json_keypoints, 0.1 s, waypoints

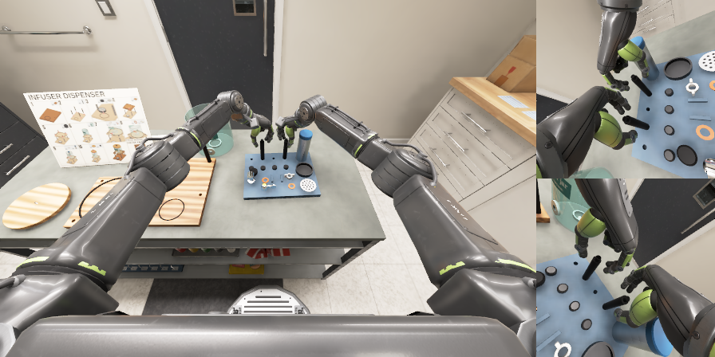R 682 -72 116, 0 0 -100, 89 46 0, 40, tips 15 19 124, 23 75 125, 6 74 125, -10 40 66, -22 39 59. L 677 25 116, 0 1 -100, -61 79 1, 40, tips 15 -19 124, 24 -75 125, 6 -74 125, -10 -40 66, -21 -39 60. Base. Head 0 52. Camera 102 -1 602, 62 0 -79, 0 -100 0
{"right": {"points": [682.0, -72.7, 235.6, 655.7, -86.3, 115.5, 708.9, -58.5, 115.7], "thumb": [14.7, 19.5, 124.2], "index": [23.4, 74.6, 125.2], "middle": [6.0, 74.3, 125.2], "ring": [-10.0, 40.2, 65.9], "little": [-21.7, 39.2, 59.2]}, "left": {"points": [677.3, 24.1, 236.5, 658.9, 48.9, 116.7, 695.5, 1.0, 116.3], "thumb": [15.1, -19.2, 124.1], "index": [24.2, -74.5, 125.2], "middle": [5.9, -74.3, 124.8], "ring": [-9.9, -40.0, 65.7], "little": [-20.9, -38.7, 59.8]}, "base": [0.0, 0.0, 0.000], "head": [0.001, 0.899]}

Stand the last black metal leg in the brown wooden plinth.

{"right": {"points": [681.8, -73.2, 211.3, 655.7, -86.4, 91.2, 708.8, -59.6, 91.4], "thumb": [14.9, 19.2, 124.2], "index": [23.3, 74.7, 125.2], "middle": [6.0, 74.3, 125.1], "ring": [-10.0, 40.2, 65.8], "little": [-21.0, 39.0, 58.3]}, "left": {"points": [677.4, 24.9, 214.3, 659.3, 49.3, 94.3, 696.1, 1.6, 94.2], "thumb": [15.2, -18.9, 124.1], "index": [24.1, -73.7, 125.1], "middle": [5.9, -73.5, 124.6], "ring": [-9.9, -40.0, 65.5], "little": [-20.8, -39.2, 59.7]}, "base": [0.0, 0.3, 0.000], "head": [-0.002, 0.883]}
